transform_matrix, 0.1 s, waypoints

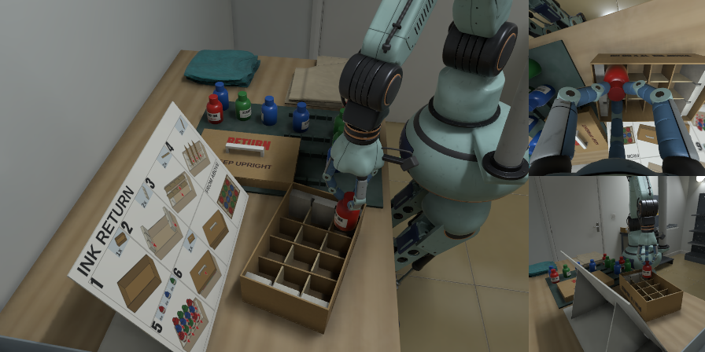R 240 367 151, -1 1 -100, 69 72 0, 21, tips 0 -20 146, 16 9 146, -15 9 146. Base. Camera 304 931 732, 13 -71 -69, -98 -17 -1
matrix: -0.720 0.694 -0.010 0.240 0.693 0.720 0.013 0.367 0.016 0.002 -1.000 0.151; gripper: 0.021; thumb: 0.000 -0.020 0.146; index: 0.016 0.009 0.146; middle: -0.015 0.009 0.146
base: 0.000 0.000 0.000

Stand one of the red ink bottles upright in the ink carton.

matrix: -0.733 0.680 0.007 0.241 0.680 0.733 0.004 0.367 -0.002 0.008 -1.000 0.131; gripper: 0.006; thumb: 0.000 -0.011 0.142; index: 0.005 0.002 0.141; middle: -0.006 0.003 0.141
base: 0.000 0.000 0.001
